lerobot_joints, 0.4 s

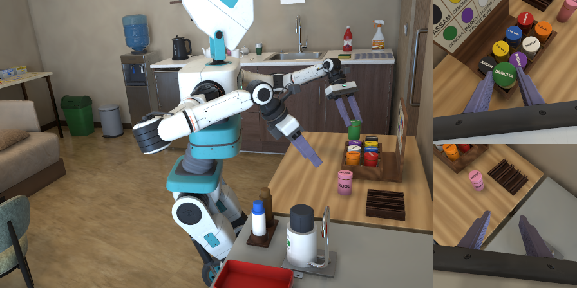R joints 95 111 -77 132 -81 69 2, 371 -395 1011, 54 20 -82, 34 -94 0, 60. L joints 67 35 -53 88 -101 79 -16, 591 105 949, 28 -49 -82, -86 -52 1, 46. Torso joints 324. Base. Camera 262 -1450 1459, -14 93 -35, 99 12 -8
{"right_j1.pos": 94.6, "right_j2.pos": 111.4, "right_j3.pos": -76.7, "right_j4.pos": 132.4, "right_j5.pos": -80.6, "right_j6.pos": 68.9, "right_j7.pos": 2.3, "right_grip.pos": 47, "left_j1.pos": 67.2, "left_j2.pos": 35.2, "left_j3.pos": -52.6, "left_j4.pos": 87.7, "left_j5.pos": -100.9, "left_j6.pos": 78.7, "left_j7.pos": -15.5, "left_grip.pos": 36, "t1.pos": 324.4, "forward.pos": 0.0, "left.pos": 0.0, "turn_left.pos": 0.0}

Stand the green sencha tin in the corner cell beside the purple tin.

{"right_j1.pos": 94.6, "right_j2.pos": 111.4, "right_j3.pos": -76.7, "right_j4.pos": 132.4, "right_j5.pos": -80.5, "right_j6.pos": 68.9, "right_j7.pos": 2.3, "right_grip.pos": 47, "left_j1.pos": 67.1, "left_j2.pos": 34.4, "left_j3.pos": -53.1, "left_j4.pos": 86.6, "left_j5.pos": -102.1, "left_j6.pos": 77.7, "left_j7.pos": -15.7, "left_grip.pos": 28, "t1.pos": 324.4, "forward.pos": 0.0, "left.pos": 0.0, "turn_left.pos": 0.0}
